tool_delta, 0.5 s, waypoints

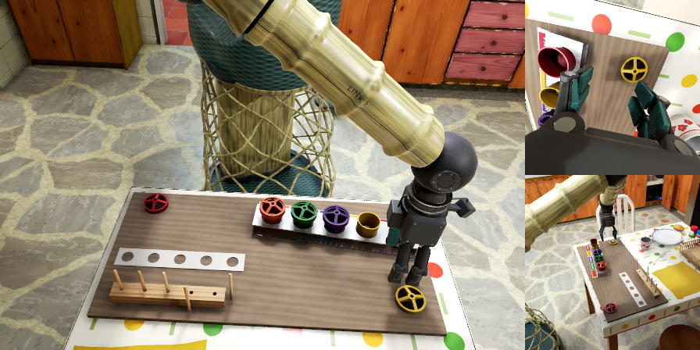R 262 615 446, 0 100 1, -16 1 -99, 70. Camera 1401, 1 68 73, 100 -2 0

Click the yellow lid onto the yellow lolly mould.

R541539528499500500500
